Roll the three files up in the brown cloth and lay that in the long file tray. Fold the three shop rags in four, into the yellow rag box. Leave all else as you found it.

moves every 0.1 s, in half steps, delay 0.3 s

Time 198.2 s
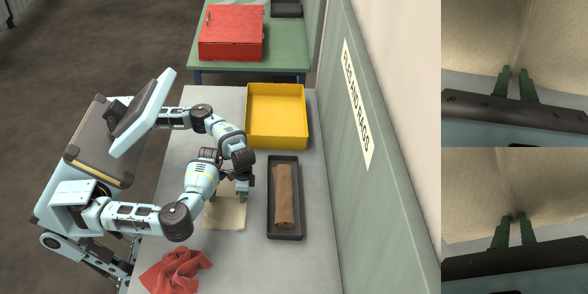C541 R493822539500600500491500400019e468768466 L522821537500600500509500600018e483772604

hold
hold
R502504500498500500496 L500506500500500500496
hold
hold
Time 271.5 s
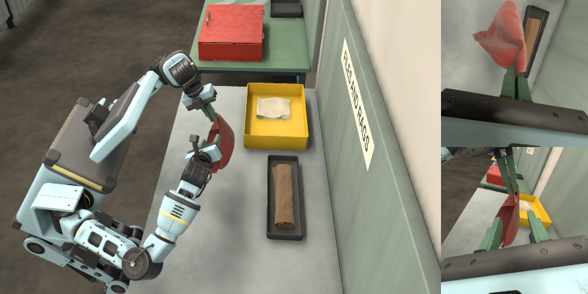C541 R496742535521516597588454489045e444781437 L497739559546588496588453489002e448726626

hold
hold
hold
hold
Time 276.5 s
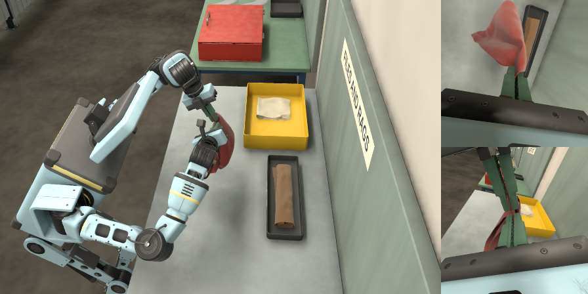C541 R500743556520516597588453489002e452778451 L497739559547588496587453489002e448726626

hold
hold
hold
hold
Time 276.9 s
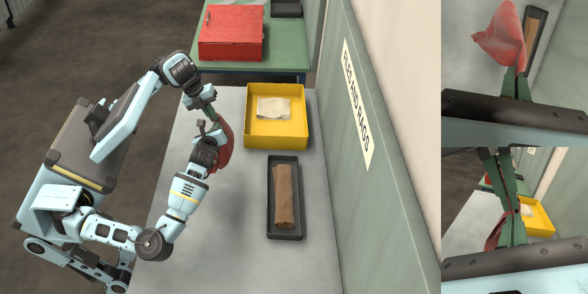C541 R500743556520516597588453489002e452778451 L497739559547588496587453489002e448726626

L498502500500500500510
L498502500500500500506
hold
hold
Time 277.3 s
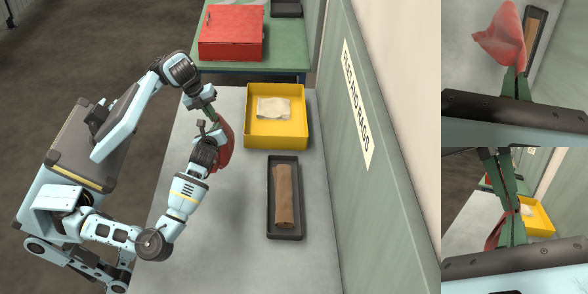C541 R500743556520516597588453489002e452778451 L497739559547588496587453489006e448726626

L500500500500500502509
hold
L500500500500500500500
hold
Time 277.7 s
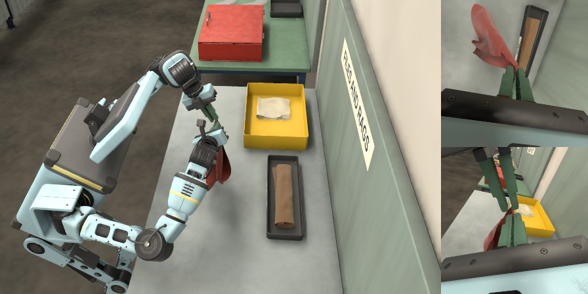C541 R500743556521516597588453489002e452778451 L497740559547588496588453489011e448726626

L498496500500500500503
R500500498 L489478505
R499500494 L477456509500500500503
R498500490 L472444514e476472501
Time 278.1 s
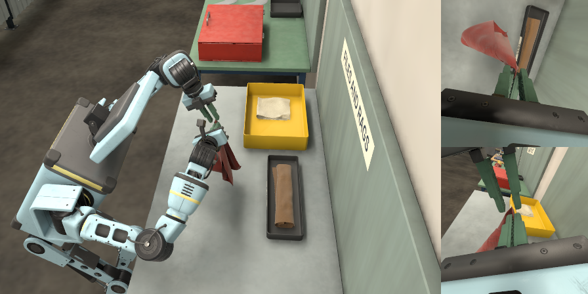C541 R500743556521516597588453489002e452778451 L497739559547588496588453489019e448726626

R499500488500502500500 L473448516500502500500e478476501
R501500485494506501500 L483468516504512501500e491492506
R501500485488510503500 L495492513509526502500e502506510
R500494482486512503500 L501500514509534504500e505510513
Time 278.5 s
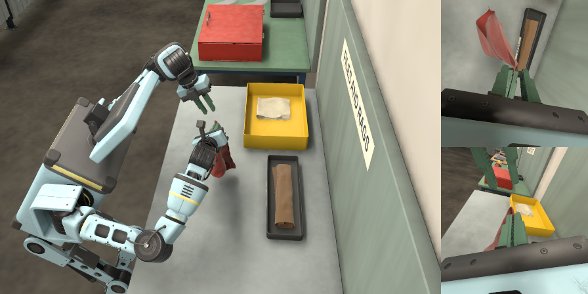C541 R500743554521516596588453488002e451778450 L491729562547588496588453488022e443722626

R499490478485512505500 L501502514509534504503
R497484476485512505500 L499502513509534504500
R498482474484512503500 L499504513509534504500
R498478472484512503500 L499504515509534504500
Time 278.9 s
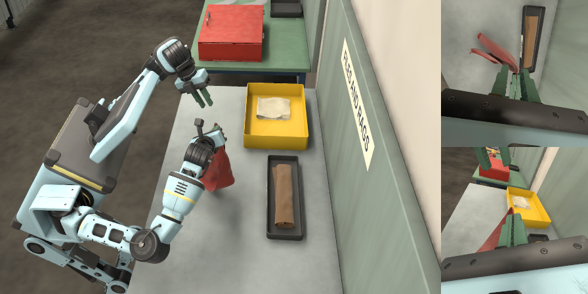C541 R500742550528526592588454486002e449771446 L491727565543590492583457466024e444723628

R495476468487512505500e483452487 L499504515509534504500
R495474466487512505500 L499504515509532504500
R495472466484512503500 L499504513511532504500
R495472466484512503500 L499504513511534504500
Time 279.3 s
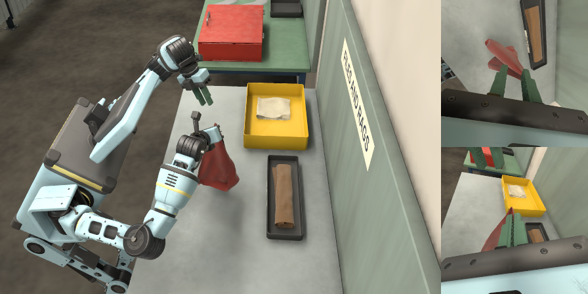C541 R499737544535537586588456483002e445761444 L491728568537592487572463442025e446726631

R495472466486512503500 L499504513510534506503
R494472464487512505500 L499506513510534506500
R494472464485512505500 L498506511509534504500e501504504
R495474466484512503500 L498504511509534504500
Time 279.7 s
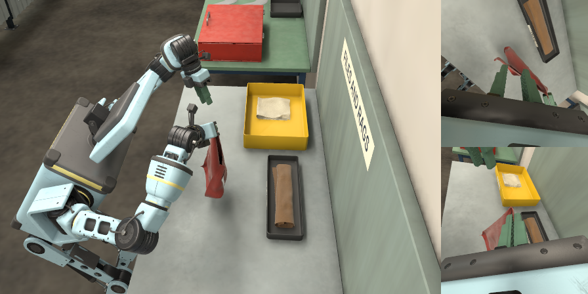C541 R498731536541547578588456480002e442753442 L490729571531594486556470423026e447728631

R493474467484512503500 L498504511509534504500
R495478466486514503500 L500506508509534504500e500500500
R495482468486514503500 L499506506509532504500e494492499
R495486470484512503500 L497506505511532504500e491490498
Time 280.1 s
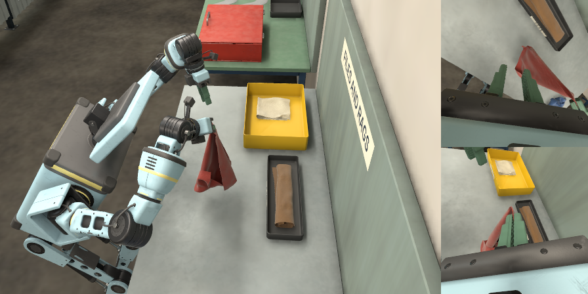C541 R496725529546557568587457477002e438745443 L490730573524596486534478409028e448729632

R496488472484512503500 L497506503509534502503e494492499
R496492472485512505500 L500506500502534500500
R496494474485514505500e499486515 L502508498497534497500
R498496474484514503500 L499510496495534495500
